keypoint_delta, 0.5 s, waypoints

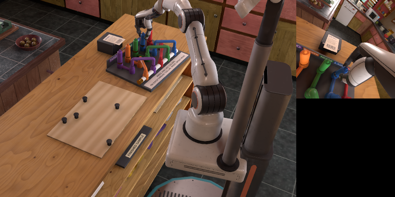R 20 1114 1857, -1 100 1, -73 -1 69, 13, tips 22 41 176, 22 86 178, 10 64 90, -14 60 81, -32 59 73. Base. Camera 1234, 3 65 76, 100 -5 0

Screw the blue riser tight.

R500500500493500507507500493t481508500i519494500m500499506r500500504l501499504 B500500500
